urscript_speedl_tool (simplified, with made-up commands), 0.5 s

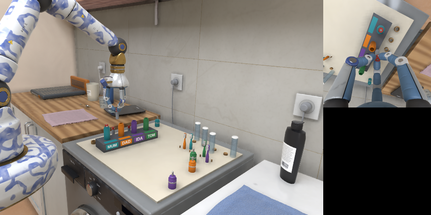R -178 276 992, -1 100 -4, -56 2 83, 8, tips 0 -12 146, 12 6 147, -10 5 146. Base. Camera 441, 1 26 97, 100 -3 0

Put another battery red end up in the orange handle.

speedl(in_tool([-0.017, -0.027, 0.021, 0.00, 0.01, 0.00]), a=5)
rq_move(255)
set_thumb([0.000, 0.000, 0.000])
set_index([0.000, 0.000, 0.000])
set_middle([0.000, 0.000, 0.000])
set_base([0.000, 0.000, 0.000])
